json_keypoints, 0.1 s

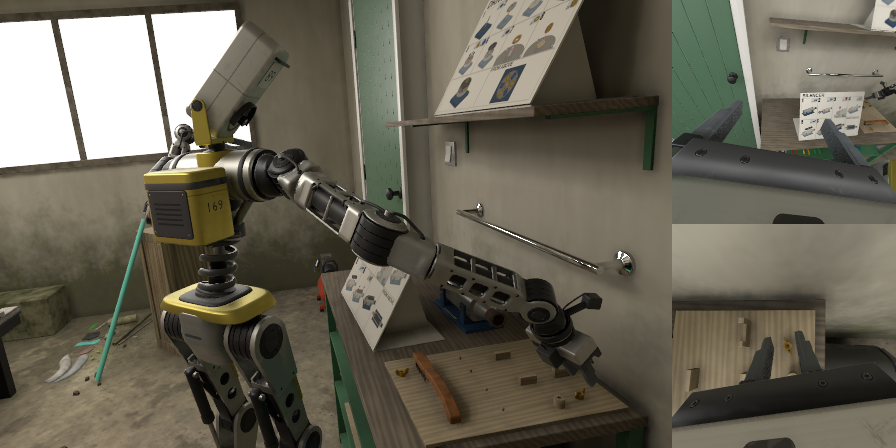R 134 -791 62, 44 -33 -83, -59 -80 0, 31. L 403 257 519, 51 -80 -30, -86 -49 -14, 110. Base. Camera -710 -820 552, 82 53 -21, 53 -84 -9
{"right": {"points": [80.8, -752.0, 162.0, 149.1, -770.7, 61.8, 119.0, -811.5, 61.8]}, "left": {"points": [341.2, 353.1, 554.8, 346.8, 224.5, 509.4, 458.4, 288.6, 527.9]}, "base": [0.0, 0.0, 0.000]}

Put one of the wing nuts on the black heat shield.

{"right": {"points": [82.1, -752.4, 155.8, 149.2, -770.7, 54.8, 119.1, -811.5, 54.9]}}
